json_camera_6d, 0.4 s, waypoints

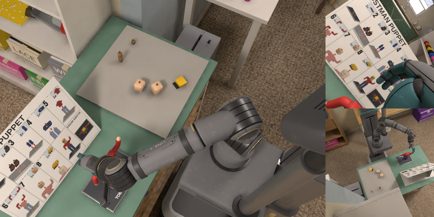R -204 178 973, -3 32 95, -87 -48 13, 58, tips 12 4 105, 18 75 105, 3 75 105. Base. Camera 1198, 3 -45 -89
{"arm": {"position": [-0.204, 0.178, 0.973], "rotation": [-0.495, 0.819, -0.291, -0.868, -0.480, 0.128], "gripper": 0.058, "thumb": [0.012, 0.004, 0.105], "index": [0.018, 0.075, 0.105], "middle": [0.003, 0.075, 0.105]}, "base": [0.000, 0.000, 0.000]}

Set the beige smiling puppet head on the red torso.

{"arm": {"position": [-0.184, 0.116, 0.930], "rotation": [-0.781, 0.427, -0.455, -0.602, -0.708, 0.370], "gripper": 0.058, "thumb": [0.012, 0.004, 0.105], "index": [0.018, 0.075, 0.105], "middle": [0.003, 0.075, 0.105]}, "base": [0.001, 0.000, -0.001]}
